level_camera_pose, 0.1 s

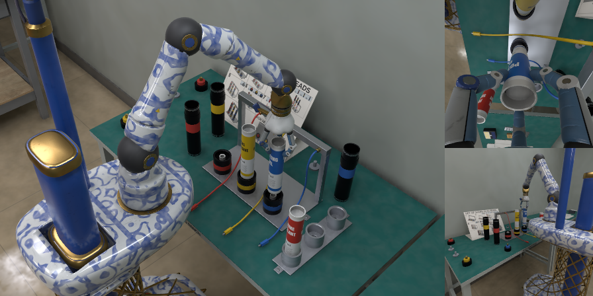R 166 1122 1211, 0 100 0, 95 0 31, 39, tips 0 -26 146, 23 14 146, -25 15 146. Base. Camera 2132, 0 68 73, 100 0 0
R541780553500600500595500531039t500500500i500500500m500500500 B500500500

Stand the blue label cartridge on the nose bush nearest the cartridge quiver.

R541780553499600500595501532024t500532483i465479475m537475474
